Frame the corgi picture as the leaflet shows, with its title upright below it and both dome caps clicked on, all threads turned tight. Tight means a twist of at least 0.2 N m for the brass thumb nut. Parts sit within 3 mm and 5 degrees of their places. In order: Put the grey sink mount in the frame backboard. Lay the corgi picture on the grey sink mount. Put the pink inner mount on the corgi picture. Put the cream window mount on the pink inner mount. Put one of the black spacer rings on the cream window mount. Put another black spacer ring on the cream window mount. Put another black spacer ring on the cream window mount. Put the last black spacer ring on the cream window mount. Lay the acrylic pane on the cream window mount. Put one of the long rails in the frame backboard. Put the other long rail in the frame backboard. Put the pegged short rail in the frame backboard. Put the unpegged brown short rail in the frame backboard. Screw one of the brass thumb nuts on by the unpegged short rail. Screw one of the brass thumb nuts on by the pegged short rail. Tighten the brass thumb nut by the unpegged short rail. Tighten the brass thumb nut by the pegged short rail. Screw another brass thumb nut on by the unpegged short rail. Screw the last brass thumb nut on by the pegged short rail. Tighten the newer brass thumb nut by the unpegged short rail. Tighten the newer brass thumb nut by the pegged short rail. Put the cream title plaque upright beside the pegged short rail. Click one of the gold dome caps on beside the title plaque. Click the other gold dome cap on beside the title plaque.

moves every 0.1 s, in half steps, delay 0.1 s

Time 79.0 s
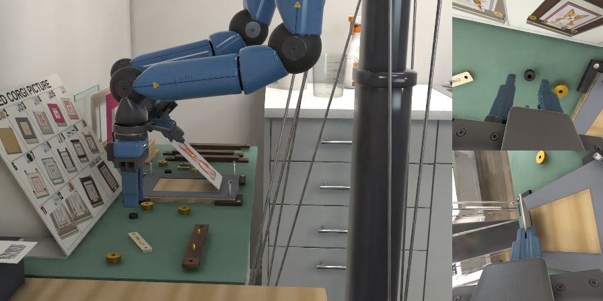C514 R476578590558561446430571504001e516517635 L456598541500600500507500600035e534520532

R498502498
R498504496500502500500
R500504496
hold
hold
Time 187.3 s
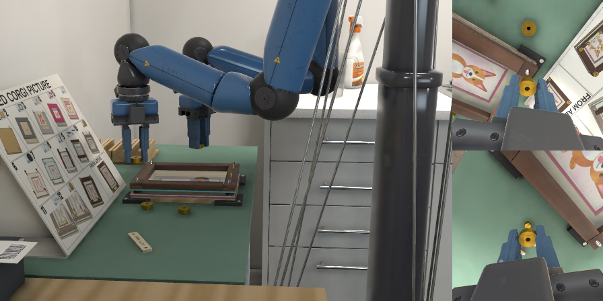C514 R487588622500600501440500420024e562546639 L454584570500600499404500471025e525544540

R572474443498464498500
R568478445498466500500
R561482452500468500500
R542498467500478498500
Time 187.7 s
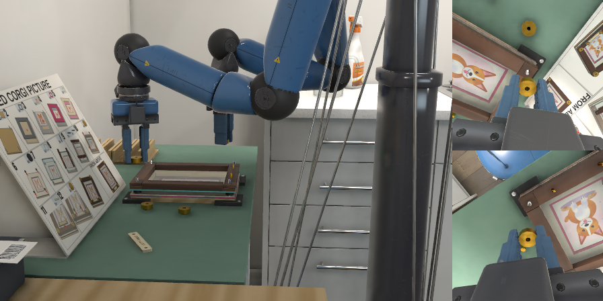C514 R502583610500600500464500407024e570545646 L454584570500600499404500471025e525544540

R523514480498488498500
R509514491
hold
hold
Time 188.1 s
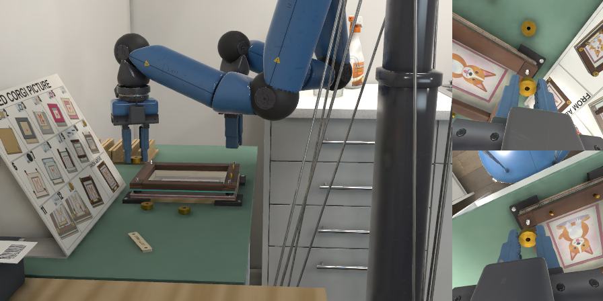C514 R507584607500600500472500404024e572544650 L454584570500600499404500471025e525544540

hold
R502514498 L500514502
R502530498502500500500 L502530502502500500500
R500536500 L502536500
R500532500 L500534500
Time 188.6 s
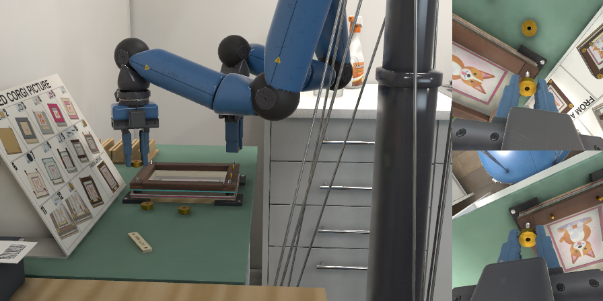C514 R507588606501600500471501404024e572544650 L454588571500600500404500471025e526544539

R500524500 L500524500500500502500
R502518500500506500500 L500516500500508502500
R502508500500542500500 L500508500500544500500
R500502500500582502500 L500502500500582500500
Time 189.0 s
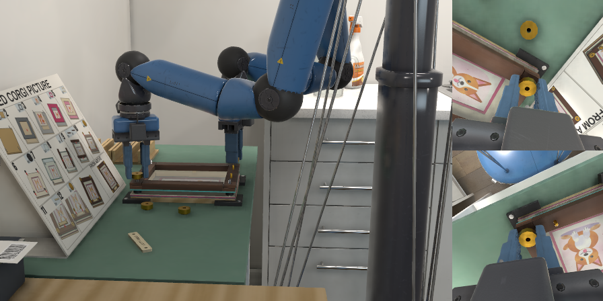C514 R507594606501600501470501405024e573544650 L454594571500600500403500474025e527544539

R500500500500600500500 L500500500500598500500
R500500500500602500500 L502500500500602500500
R500500500500602500500 L502500500500602500500
R500500500500602500500 L502500500500602498500
